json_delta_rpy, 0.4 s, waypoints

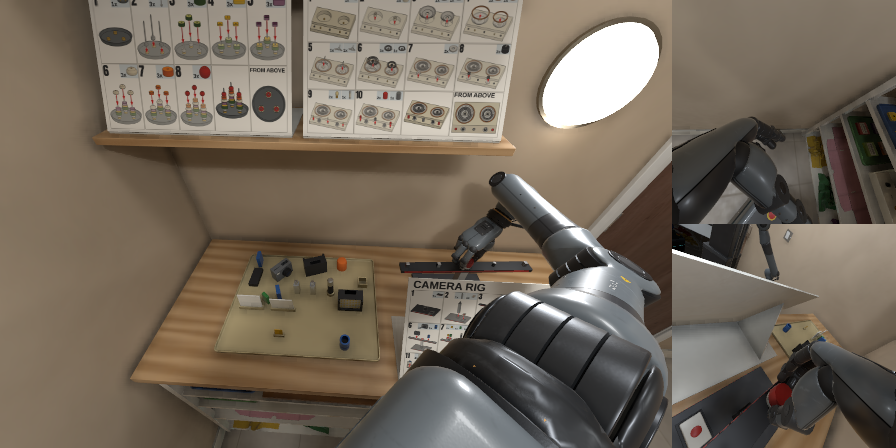R 239 -677 1060, 1 0 -100, 30 95 1, 34, tips 17 22 124, 26 73 125, 6 72 124, -13 40 67. L 245 303 726, 26 -76 -60, -49 -64 59, 96, tips 17 13 122, 29 -106 123, 6 -107 125, -18 -107 121. Base. Head -40 42. Camera 115 -55 1654, 57 -48 -67, -64 -77 0

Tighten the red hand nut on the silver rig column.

{"right": {"position": {"x": -1.4, "y": 0.0, "z": 2.4}, "rotation": {"roll": 0.1, "pitch": 0.3, "yaw": 18.6}, "grip": 0.09, "thumb": {"thumb_x": 1.1, "thumb_y": 16.2, "thumb_z": -3.4}, "index": {"index_x": -1.1, "index_y": -9.0, "index_z": -1.7}, "middle": {"middle_x": 0.0, "middle_y": -8.0, "middle_z": -1.9}, "ring": {"ring_x": 0.0, "ring_y": -0.1, "ring_z": -3.5}}, "left": {"position": {"x": -0.1, "y": 0.4, "z": -0.2}, "rotation": {"roll": 0.0, "pitch": 0.1, "yaw": -0.2}}, "base": {"forward": 0.0, "left": -0.1, "turn_left": 0.0}}
